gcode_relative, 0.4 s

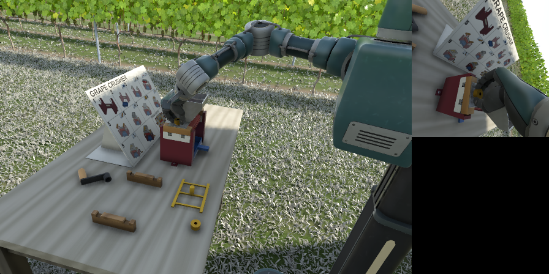R 571 -13 958, -5 -40 -92, 99 -13 0, 19, tips 14 29 124, 23 63 125, 7 65 126, -10 43 56, -22 42 51. Base. Camera 145 640 1325, 38 -79 -48, -88 -47 8

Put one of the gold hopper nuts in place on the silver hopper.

G91 G1 X-0.8 Y0.2 Z-1.6 A0.1 B-0.1 C-0.4 S19.6
M100 (thumb) -1.2 -12.7 3.2
M100 (index) 0.7 5.5 1.1
M100 (middle) 1.0 11.0 4.0
